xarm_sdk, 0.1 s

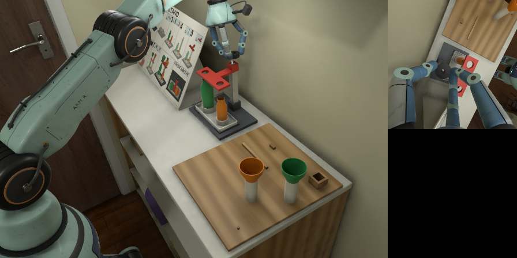R 598 161 231, -3 -34 -94, -100 8 1, 16, tips 0 -41 146, 5 0 147, -1 2 145. Base. Camera 115 -603 714, 31 70 -65, 87 -48 -11
arm.set_servo_cartesian([597.8, 161.4, 230.5, 179.6, -20.0, -94.5])
arm.set_gripper_position(96)
arm.move_thumb(0.0, -40.7, 146.4)
arm.move_index(4.8, -0.2, 147.2)
arm.move_middle(-0.7, 2.4, 145.2)
base.move(0.0, 0.0, 0.0)

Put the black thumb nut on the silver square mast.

arm.set_servo_cartesian([602.5, 172.6, 228.5, 179.6, -20.0, -92.0])
arm.set_gripper_position(118)
arm.move_thumb(0.0, -29.2, 143.4)
arm.move_index(-11.3, -6.3, 137.0)
arm.move_middle(11.0, -6.6, 136.5)
